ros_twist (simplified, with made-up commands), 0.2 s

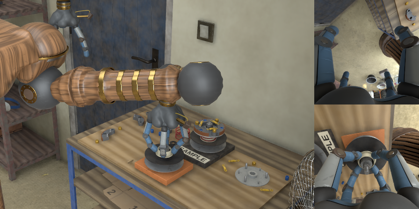R 465 -428 100, -3 1 -100, -39 92 2, 46, tips 0 -33 178, 32 0 178, -1 33 178, -34 0 179. L 664 187 313, 0 0 -100, 0 -100 0, 195, tips 0 110 179, 110 0 179, 0 -110 179, -110 0 179. Camera -689 -1043 900, 79 44 -43, 50 -87 2

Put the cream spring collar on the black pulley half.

right_twist: {linear: {x: 0.000, y: -0.003, z: -0.032}, angular: {x: -0.02, y: -0.12, z: 0.00}}
right_gripper: {position: 0.031}
right_thumb: {thumb_x: 0.000, thumb_y: 0.000, thumb_z: 0.000}
right_index: {index_x: 0.000, index_y: 0.000, index_z: 0.000}
right_middle: {middle_x: 0.000, middle_y: 0.000, middle_z: 0.000}
right_ring: {ring_x: 0.000, ring_y: 0.000, ring_z: 0.000}
left_twist: {linear: {x: 0.000, y: -0.001, z: 0.000}, angular: {x: 0.00, y: 0.00, z: 0.00}}
left_gripper: {position: 0.195}
left_thumb: {thumb_x: 0.000, thumb_y: 0.000, thumb_z: 0.000}
left_index: {index_x: 0.000, index_y: 0.000, index_z: 0.000}
left_middle: {middle_x: 0.000, middle_y: 0.000, middle_z: 0.000}
left_ring: {ring_x: 0.000, ring_y: 0.000, ring_z: 0.000}
